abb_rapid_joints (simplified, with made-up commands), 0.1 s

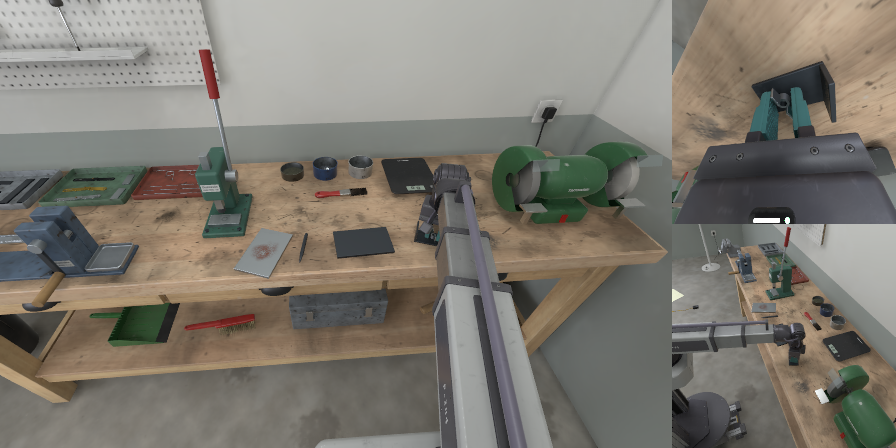R joints 14 101 101 0 -90 -165, 633 -149 26, 0 0 -100, 48 88 0, 20. Torso joints 589. Base. Camera 38 165 626, 73 -4 -68, -6 -100 0
MoveAbsJ [14.3,101.4,101.4,-0.2,-90.2,-165.4], v10, fine, tool0;
g_MoveTo 19.7;
Set_torso [589.2];
Set_base [0.0,0.0,0.0];

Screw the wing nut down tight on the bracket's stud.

MoveAbsJ [14.3,101.4,101.4,-0.2,-90.2,-163.4], v10, fine, tool0;
g_MoveTo 19.8;
Set_base [-0.2,0.0,0.0];
